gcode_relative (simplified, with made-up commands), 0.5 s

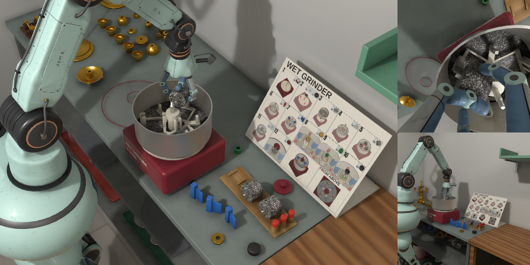R 454 16 233, 5 3 -100, -87 -49 -6, 53, tips 0 28 103, 32 18 147, -33 18 148. Base. Camera -258 -1009 1365, 41 55 -73, 80 -60 0

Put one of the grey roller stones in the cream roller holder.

G91 G1 X1.0 Y-0.2 Z-35.0 A-0.1 B0.1 C0.0 S37.2
